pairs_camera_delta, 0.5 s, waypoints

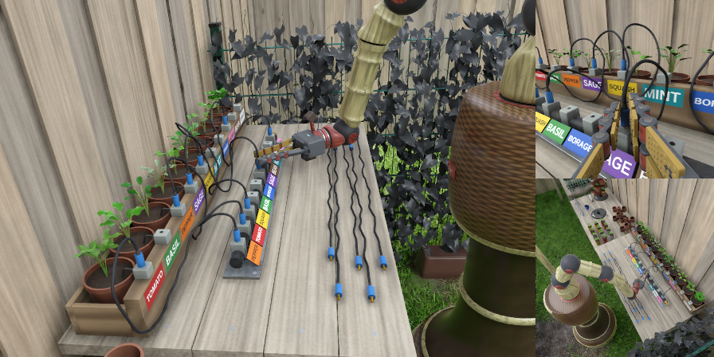R -14 -56 1204, -90 30 -31, -42 -40 82, 12. Base. Camera 579, -7 -89 -45

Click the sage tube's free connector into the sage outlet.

position x=+6 y=+21 z=+7 rotation rx=+0.2 ry=+0.7 rz=-2.1 grip=-12 | base forward=+0 left=+0 turn_left=+0.0
